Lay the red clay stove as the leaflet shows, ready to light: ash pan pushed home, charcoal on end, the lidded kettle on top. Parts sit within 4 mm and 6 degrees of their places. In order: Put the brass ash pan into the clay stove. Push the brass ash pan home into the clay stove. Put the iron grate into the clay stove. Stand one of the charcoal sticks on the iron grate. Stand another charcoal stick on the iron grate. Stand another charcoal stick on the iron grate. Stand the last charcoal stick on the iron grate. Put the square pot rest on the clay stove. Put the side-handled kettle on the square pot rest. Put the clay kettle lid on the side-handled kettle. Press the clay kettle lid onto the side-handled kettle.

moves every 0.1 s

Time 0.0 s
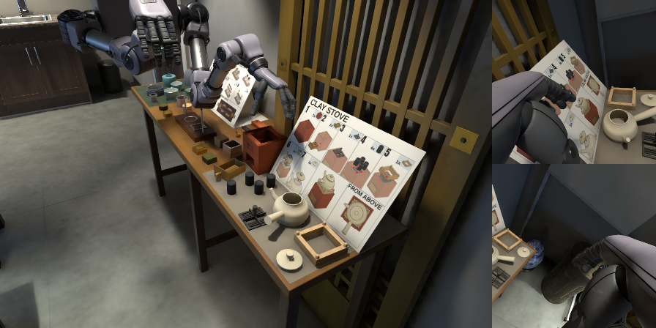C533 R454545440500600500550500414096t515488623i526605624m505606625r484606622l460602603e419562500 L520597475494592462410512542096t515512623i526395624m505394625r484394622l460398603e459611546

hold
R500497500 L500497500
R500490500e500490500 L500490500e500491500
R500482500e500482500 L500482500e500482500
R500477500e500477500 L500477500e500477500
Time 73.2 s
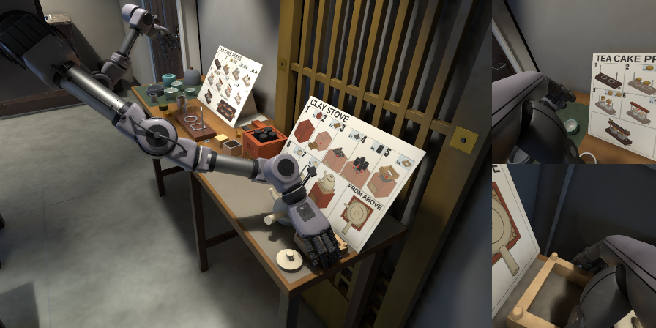C533 R551655400526596507544495410096t516485622i526605625m505606625r484606622l460602603e447592425 L415586623539592503479512403096t515512623i526395624m505394625r484394622l460398603e359600547

Ri500495501m500495500r500495500l501497502
Ri500499500m500495500r500495500
Rt500501500i500501500m500495500r500495500
Rm500495500r500499500l500499501
Rt499506502i500495501m500499500r500499500l501496502
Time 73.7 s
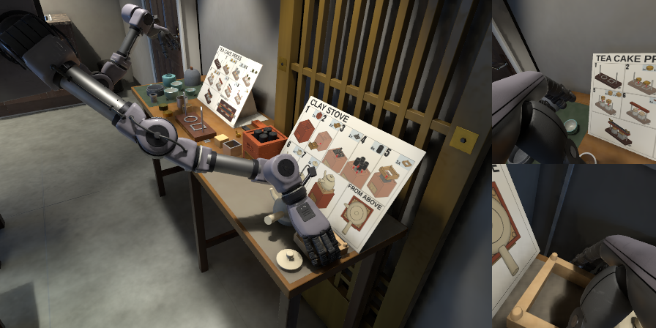C533 R551655400526596507544494410096t516485622i526603625m505600625r484600622l461598605e447592425 L415586623539592503479512403096t515512623i526395624m505394625r484394622l460398603e359600547

Rt499515504i499490502m500498500r500498500l501495502
Rt500524505i499487503m500495501r500497501
Rt501526505m500493501r500496501
Rt501528505i499484501m500489500l500499501
Ri499483501l501497502
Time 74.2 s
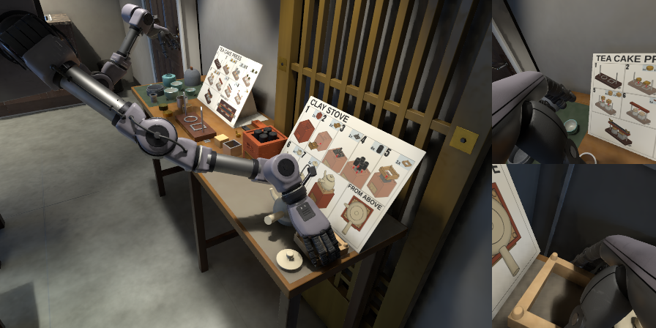C533 R551655400526596507544495410096t515487623i525600625m505600625r484600622l462594607e447592425 L415586623539592503479512403096t515512623i526395624m505394625r484394622l460398603e359600547

hold
hold
hold
R500488500i499486502l499502499
R500475501
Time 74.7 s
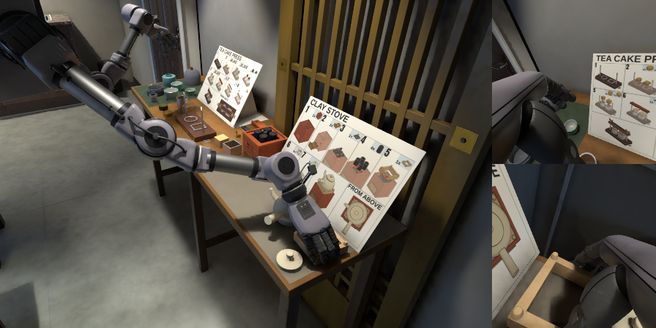C533 R550652400525597507544495410096t515487623i525599625m505599625r484600622l463590609e446592423 L415586623539592503479512403096t515512623i526395624m505394625r484394622l460398603e359600547

R500459503
R497452511
R492458527
R488471542
R485480551
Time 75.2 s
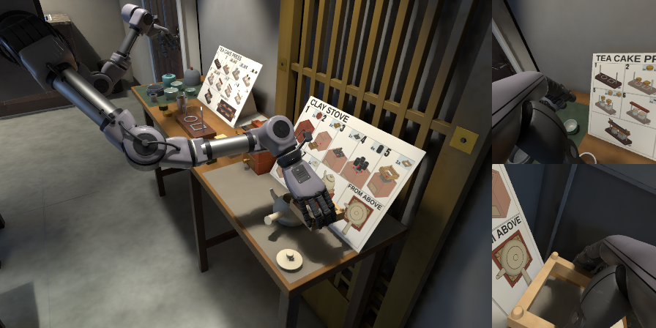C533 R546633413526596506544494410096t515487623i525600625m505600625r484600622l463590609e442593414 L415586623539592503479512403096t515512623i526395624m505394625r484394622l460398603e359600547

R484482552
R484483552500499500500
R485483552
R485483553t502528505i499485502l498502499
R485483553i499485502l498502499
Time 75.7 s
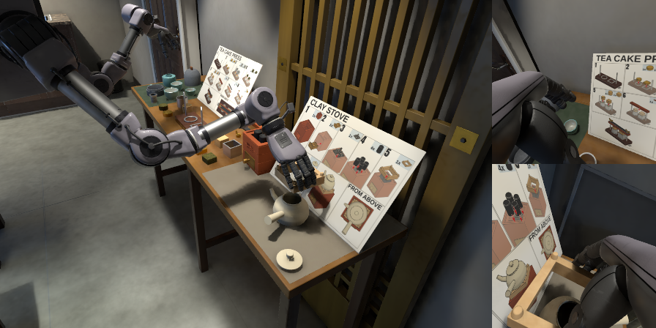C533 R538624439526596506544494411096t516487623i525600625m505600625r484600622l463590609e440600426 L415586623538592503479512403096t515512623i526395624m505394625r484394622l460398603e359600547

R485483554i499485502l498502499
R485483553i499485502l498503499
R485484554500499500500i499485502l498503499
R484487554i499485502l498502499
R484491554i499485502l498500500
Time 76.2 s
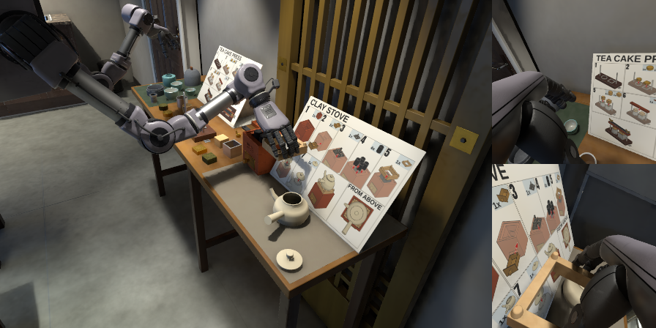C533 R529617467526596506545494411096t516487623i525600625m505600625r484600622l462593608e438603450 L415586623538592503479512403096t515512623i526395624m505394625r484394622l460398603e359600547

R484496553i499485502l498499500
R484500553501499501500i499485502l498499500
R484503553i499485502l498500500
R485506550i499485502l498500500
R486507546t501527505i499485502l498499500
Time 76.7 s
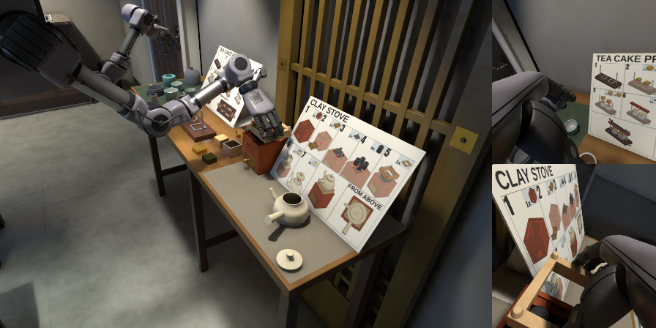C533 R520618494525597507546495411096t516487623i525600625m505600625r484600622l462592608e431602472 L415586623538592503479512403096t515512623i526395624m505394625r484394622l460398603e359600547

R489505534i499485502l498499500
R493503523i500485502l498500500
R497501510i500485502l498500500
Rt500527505i500485502l498499500
Ri500485502l498499500
Ri500485502l498500500
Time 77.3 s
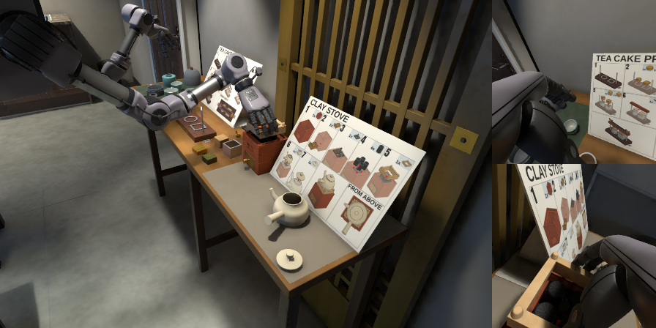C533 R518620502525597507546495411096t515487623i525600625m505599625r484600622l462592608e428600480 L415586623539592503479512403096t515512623i526395624m505394625r484394622l460398603e359600547

R500500500i500485502l498500500
R501504499498499504500t501527505i500485502l498499500
R501509499497498509500i500485502l498499500
R501510499497499508500i500485502l498500500
R501509500i500485502l498500500
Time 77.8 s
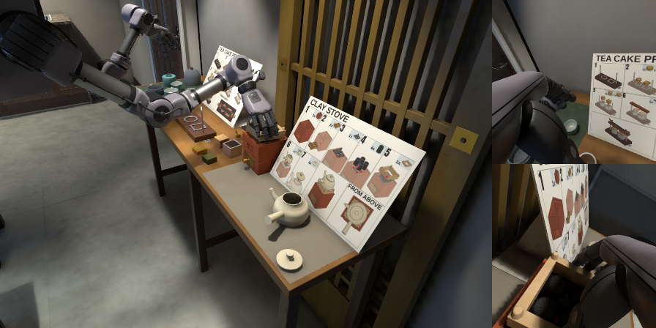C533 R518623502516599504548496412096t515487623i525600625m505600625r484600622l462593607e430597481 L415586623539592503479512403096t515512623i526395624m505394625r484394622l460398603e359600547

R501507501500500500500i500485502l498499500
R501504501502500498500i500485502l498499500
R500504500503500495500i500485502l498499500
R498504499503500494500i500484502l498500500
R498502499502500495500i500485502l498500500
